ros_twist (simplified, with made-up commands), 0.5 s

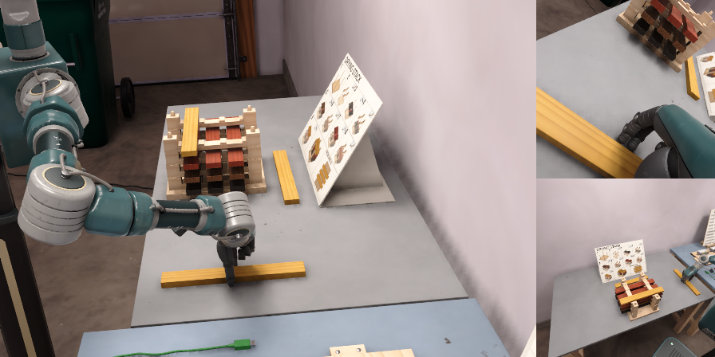R 313 -373 17, 0 1 -100, 39 92 1, 47, tips 16 16 125, 24 78 125, 7 77 125, -10 40 66, -22 39 60. Base. Camera -91 -1406 796, 39 80 -46, 89 -46 -5

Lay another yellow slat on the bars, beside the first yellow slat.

twist: {linear: {x: 0.000, y: 0.000, z: 0.000}, angular: {x: 0.00, y: 0.00, z: 0.00}}
gripper: {position: 0.018}
thumb: {thumb_x: 0.003, thumb_y: 0.065, thumb_z: -0.016}
index: {index_x: -0.004, index_y: -0.034, index_z: -0.006}
middle: {middle_x: -0.002, middle_y: -0.033, middle_z: -0.008}
ring: {ring_x: 0.000, ring_y: 0.000, ring_z: -0.005}
little: {little_x: 0.002, little_y: 0.000, little_z: -0.003}
cmd_vel: {linear: {x: 0.000, y: 0.000}, angular: {z: 0.000}}
